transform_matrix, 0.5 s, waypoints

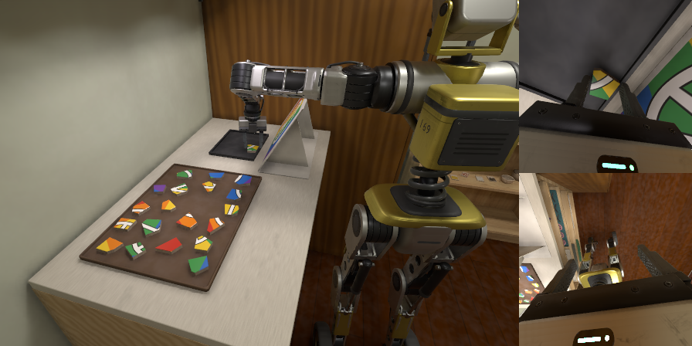R 321 -118 1258, 0 0 -100, 0 -100 0, 110. L 400 509 889, 0 0 -100, 8 -100 0, 54. Base. Camera -667 423 1441, 84 5 -54, 5 -100 0
right matrix: 1.000 -0.002 -0.002 0.321 -0.002 -1.000 0.001 -0.118 -0.002 -0.001 -1.000 1.258; gripper: 0.110
left matrix: 0.997 0.078 0.000 0.400 0.078 -0.997 -0.002 0.509 0.000 0.002 -1.000 0.889; gripper: 0.054
base: 0.000 0.000 0.000

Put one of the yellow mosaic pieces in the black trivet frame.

left matrix: 0.966 0.256 0.033 0.381 0.256 -0.967 0.014 0.518 0.036 -0.005 -0.999 0.914; gripper: 0.058
